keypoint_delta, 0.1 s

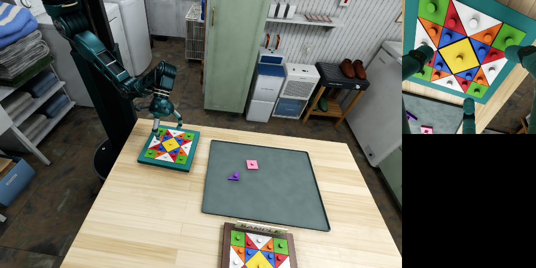R -136 622 614, 3 100 -6, 34 4 94, 99, tips 0 -58 153, 50 29 152, -50 29 152. Base. Camera 732, 3 73 69, 100 -4 0

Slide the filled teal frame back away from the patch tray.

R500500500498499496501500504t500500500i501500500m500500500 B505500549
